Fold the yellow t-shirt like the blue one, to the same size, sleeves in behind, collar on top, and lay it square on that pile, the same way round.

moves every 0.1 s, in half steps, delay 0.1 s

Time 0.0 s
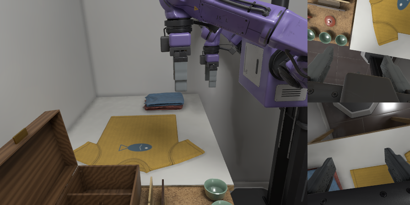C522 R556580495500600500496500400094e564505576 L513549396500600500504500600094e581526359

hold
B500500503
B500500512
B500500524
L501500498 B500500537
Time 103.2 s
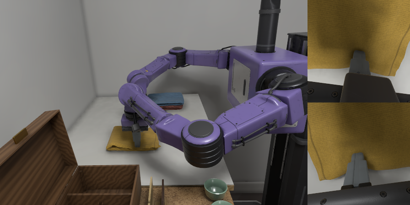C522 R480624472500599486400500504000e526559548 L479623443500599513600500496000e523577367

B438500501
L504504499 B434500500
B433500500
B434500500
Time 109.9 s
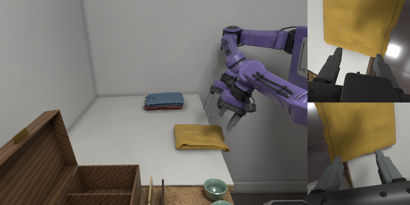C522 R554604470455589491411455504062e595537555 L553605439456589513589545496062e597562351

R532504498504500540500 L532504496502500539500
R534506497502500541500 L536506495502500541500
R538510496502500541500 L538510496502500541500
R541512498502500539500e479500458 L540514496502500541500
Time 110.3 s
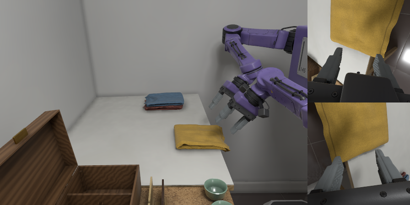C522 R559605470437577493423437503062e594536554 L557605439438577513577563497062e600563348

R539516498502500539500 L538518496502498539500
R539520498502500539500 L538520496502498539500
R534522497502500539500 L534522497502500539500
R532524498501500537500 L532524498501500537500
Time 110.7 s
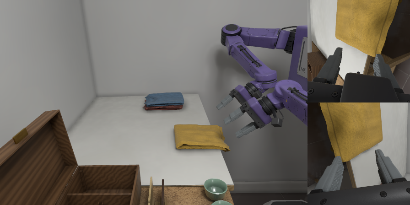C522 R565608470422562494438422502062e590536546 L564608438422562513562578498062e602567347

R528524497501500537500 L528526497501500537500
R524528498503500534500 L524526498501500535500
R520530499502500532500 L520530499502500532500
R516536500502502531500 L516534500502500532500
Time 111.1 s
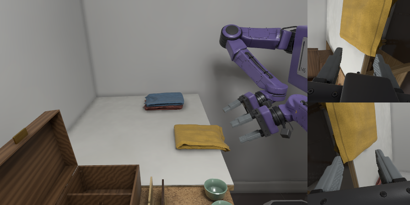C522 R570612470410543494457410502062e585536526 L569612437411543513543590498062e604573349

R514540498502500531500 L513540501502500531500
R510546499502500531500 L513544501502500531500
R510548499501500529500 L511548501501500529500
R508548500501500527500 L510548499501500527500
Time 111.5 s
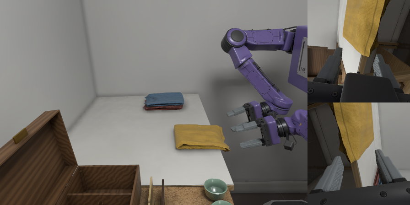C522 R572619470404527494473404501062e585541507 L571619437405527513527596499062e605580353

R506536499501500518500 L506536500501502518500
R504520499
hold
L500502502500500502500
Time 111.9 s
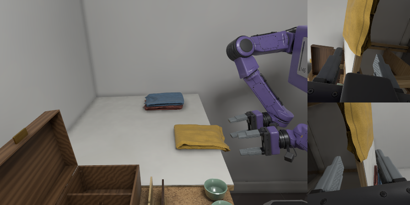C522 R573624469402517494483401501062e587545497 L572624437403517514518598499062e606583355

hold
L500500500
hold
R500500500500500500526 L500502500500500500526
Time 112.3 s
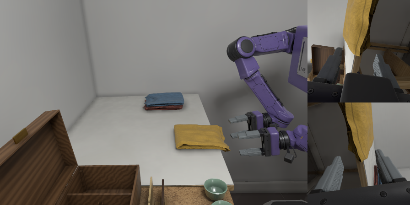C522 R573624469402517494483401501062e587545497 L572624438402517514517599499062e606583355

R494508501500500502500 L495508503500500502500
R488514501499498504500 L487514507501502504500
R480516503500498506500 L482516509500502506500
R476512502 L475512508e496502507
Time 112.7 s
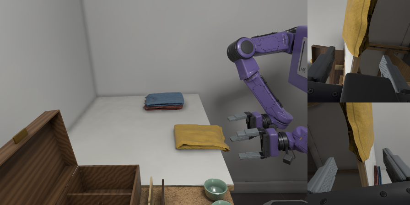C522 R572626470401515494485401501088e587547497 L570626438402515514515599500088e606584356

R469506502 L470506506e495498503
R466504503500500502500 L466502503
R462502504 L461500502
R458500505 L459500502
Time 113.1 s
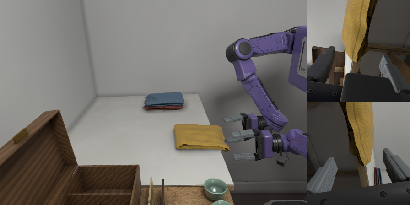C522 R567627470401514494486401501088e586548499 L566627439402514514514599499088e605583357

R457500503 L457500503
R457498503 L457500503
R459500502 L457500503
R461500502 L461498502
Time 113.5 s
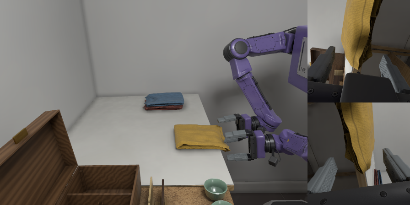C522 R560627470401514494486401501088e585548505 L559627439402514515514599499088e603581357

R471500501 L471498501
hold
hold
hold
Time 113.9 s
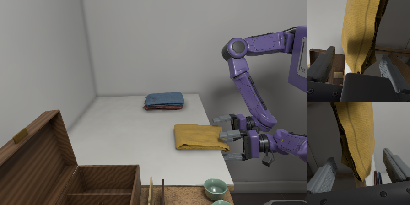C522 R556627470401514494486401501088e585548509 L555627439402514515514599499088e601580358

hold
R504492501500500500493 L506494500500500500493
R511486501 L510486499
R516480500500500500493e500486498 L515480500500500502493
R518478499 L516478498
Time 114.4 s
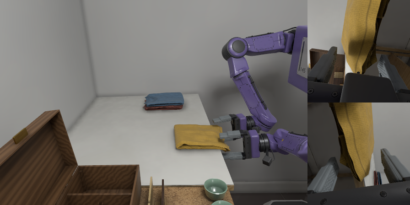C522 R557626470401514494486401501076e585546509 L556626439402514515514599499074e601579357

R512482499500500500493 L512484499500500500493
hold
R502496500500500500493 L504496501500500500493
hold
